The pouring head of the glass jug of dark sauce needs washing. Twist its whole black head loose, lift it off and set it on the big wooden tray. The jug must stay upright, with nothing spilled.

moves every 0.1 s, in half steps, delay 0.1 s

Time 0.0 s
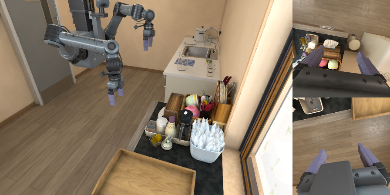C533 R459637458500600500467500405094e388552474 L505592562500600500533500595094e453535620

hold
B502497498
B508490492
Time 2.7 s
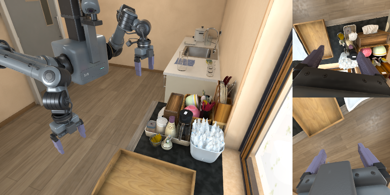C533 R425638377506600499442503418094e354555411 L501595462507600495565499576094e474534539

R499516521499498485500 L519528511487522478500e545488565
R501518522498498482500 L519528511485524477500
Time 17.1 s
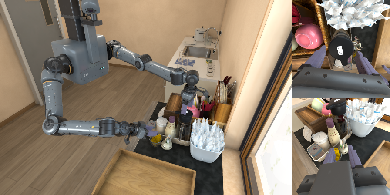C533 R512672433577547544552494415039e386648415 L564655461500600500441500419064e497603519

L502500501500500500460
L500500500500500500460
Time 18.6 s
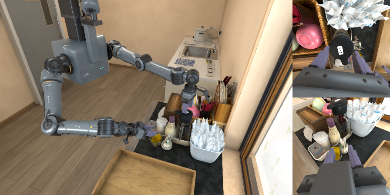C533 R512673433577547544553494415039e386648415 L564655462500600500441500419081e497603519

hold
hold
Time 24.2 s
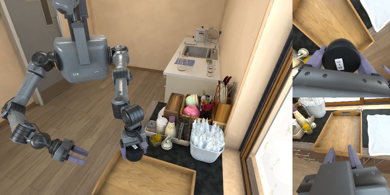C533 R430673385588547492494494400039e317648443 L489655379500600500405500468082e468603464

L491552514
L484576520
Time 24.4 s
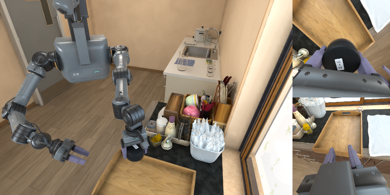C533 R431672385588547492494494400039e317648443 L488659379500600500405500468082e466607464

L486584522
L487592525
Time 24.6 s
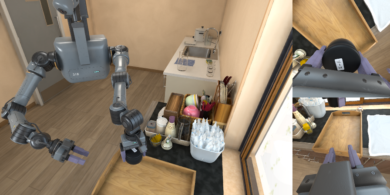C533 R430673385588547492494494400039e317648443 L487668382500600500405500468082e465614465

L485594524
L483594524
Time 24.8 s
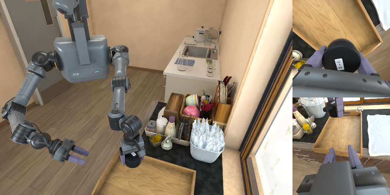C533 R430672385588547492494494400039e317648443 L485678384500600500405500468082e463621466

L485592524e489564519
L487592525e486562522
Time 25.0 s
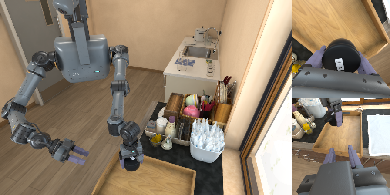C533 R430673385588547492494494400039e317648443 L483688387500600500405500468082e462628469

L487590523e488554521
L488574517
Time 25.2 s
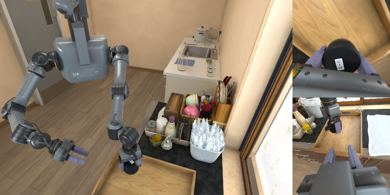C533 R430673385588547492494494400039e317648443 L482699390500600500405500468082e460634471

L491560512
L495544507
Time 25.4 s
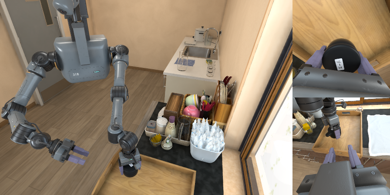C533 R430673385588547492494494400039e317648443 L480708392500600500405500468082e460637472

L499536504
L500532500
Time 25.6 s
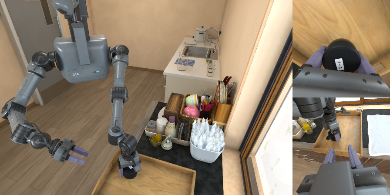C533 R430673385588547492494494400039e317648443 L480711392500600500405500468082e459638473

L500530500
L500516500
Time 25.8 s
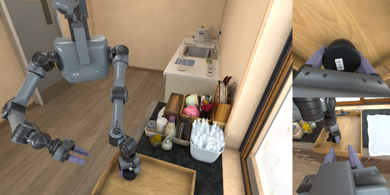C533 R430672385588547492494494400039e317648443 L480715392500600500405500468082e460637473

hold
L500502500
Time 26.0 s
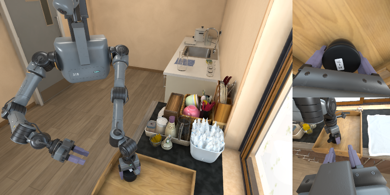C533 R430672385588547492494494400039e317648443 L480716392500600500405500468082e460637473

hold
L500502500500500500512
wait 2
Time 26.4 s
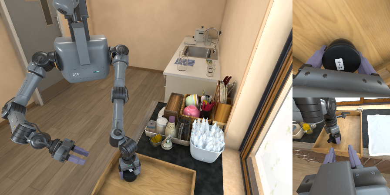C533 R430673385588547492494494400039e317648443 L480716392500600500405500468082e460637472

hold
hold
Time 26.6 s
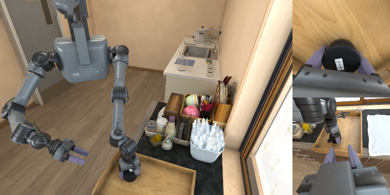C533 R430673385588547492494494400039e317648443 L480716392500600500405500468094e460637472

hold
L500496500
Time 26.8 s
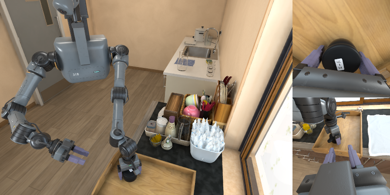C533 R430673385588547492494494400039e317648443 L480716392500600500405500468094e460637472

L500474500
L500448500
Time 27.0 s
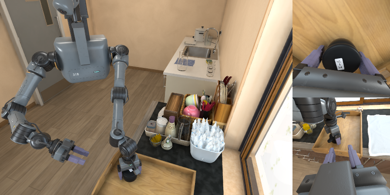C533 R430673385588547492494494400039e317648443 L480712392500600500405500468094e460637473

L501424498
L500410500e504490495
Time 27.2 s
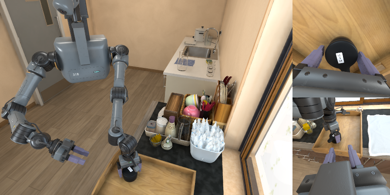C533 R430673385588547492494494400039e317648443 L480706392500600500405500468094e459637472

L500404500e511484493
L500410500
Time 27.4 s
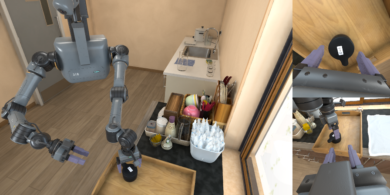C533 R430672385588547492494494400039e317648443 L480695392500600500405500468094e460635472

L500428500
L502450501
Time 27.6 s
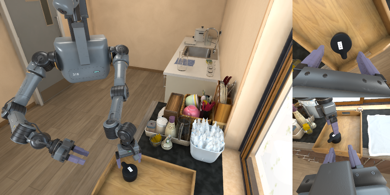C533 R430672385588547492494494400039e317648443 L480686392500600500405500468094e462632470

L501474503
hold
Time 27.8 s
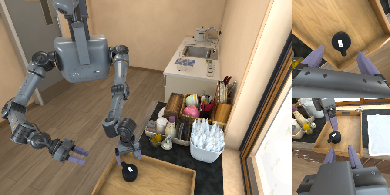C533 R430673385588547492494494400039e317648443 L480684392500600500405500468094e463631470

L500500500
hold
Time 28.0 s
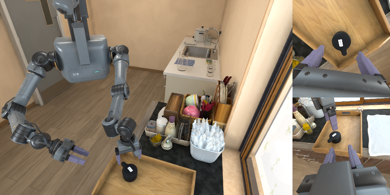C533 R430673385588547492494494400039e317648443 L480684392500600500405500468094e463631470

hold
hold
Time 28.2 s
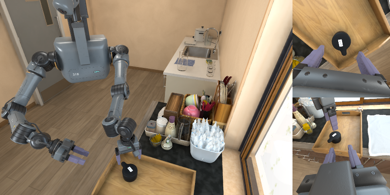C533 R430672385588547492494494400039e317648443 L480684392500600500405500468094e463630470

hold
hold
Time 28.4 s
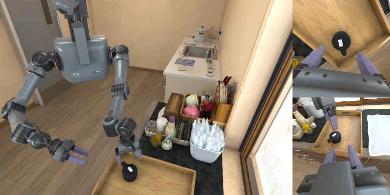C533 R430673385588547492494494400039e317648443 L480684392500600500405500468094e463630470

hold
hold
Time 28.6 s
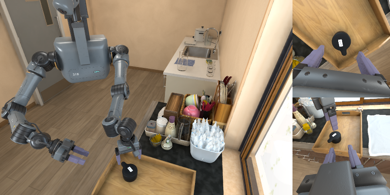C533 R430673385588547492494494400039e317648443 L480684392500600500405500468094e463630470

hold
hold
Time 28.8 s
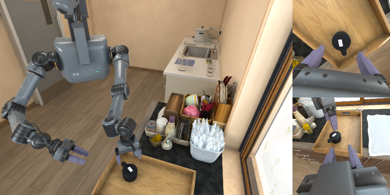C533 R430673385588547492494494400039e317648443 L480684392500600500405500468094e463630470

done
